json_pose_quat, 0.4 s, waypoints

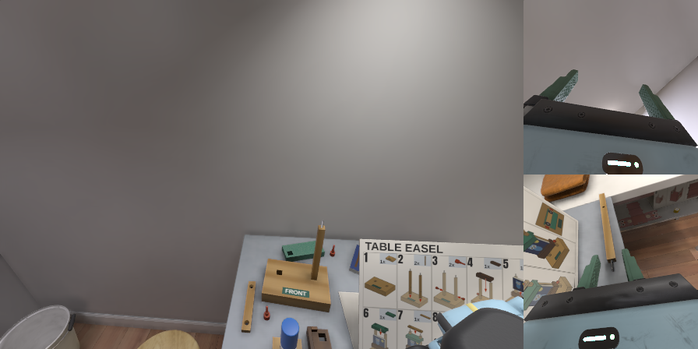R 74 -532 45, -43 -73 -53, -87 50 1, 40. L 699 308 776, 99 -16 -2, 14 93 -33, 110. Base. Camera 119 -37 655, 81 -36 -46, -41 -91 0
{"right": {"position": [0.074, -0.532, 0.045], "rotation": [0.421, 0.439, -0.756, 0.240], "gripper": 0.040}, "left": {"position": [0.699, 0.308, 0.776], "rotation": [0.678, -0.064, 0.711, -0.173], "gripper": 0.110}, "base": [0.000, 0.000, 0.000]}

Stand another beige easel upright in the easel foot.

{"right": {"position": [0.067, -0.549, 0.029], "rotation": [0.420, 0.435, -0.759, 0.240]}, "left": {"rotation": [0.680, -0.061, 0.710, -0.174]}}
